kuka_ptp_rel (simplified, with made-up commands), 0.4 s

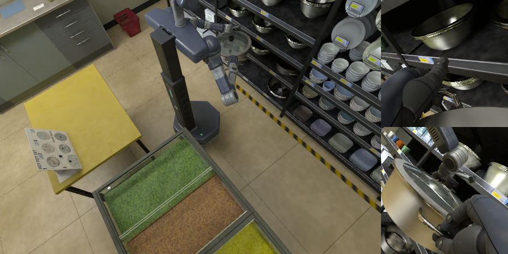R joints -81 -51 41 110 -41 5 69, 391 -96 870, 43 38 -82, 55 61 57, 0, tips 16 45 123, 24 49 125, 5 43 121, -10 43 56, -22 42 51. L joints 17 59 -89 53 9 -66 112, 689 181 834, 33 -1 -94, -64 -74 -22, 0, tips 58 -99 78, 23 -55 89, 5 -55 84, -12 -51 83, -29 -52 77. Torso joints 617. Base. Camera -536 -997 2163, 20 44 -88, 78 -61 -13

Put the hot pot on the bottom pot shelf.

R: PTP_REL {A1 -0.17, A2 -0.18, A3 0.03, A4 0.25, A5 -0.25, A6 -0.25, A7 0.44}
L: PTP_REL {A1 -0.08, A2 0.12, A3 0.19, A4 -0.07, A5 0.36, A6 -0.11, A7 -0.53}
SET_torso({t1 -5.1})
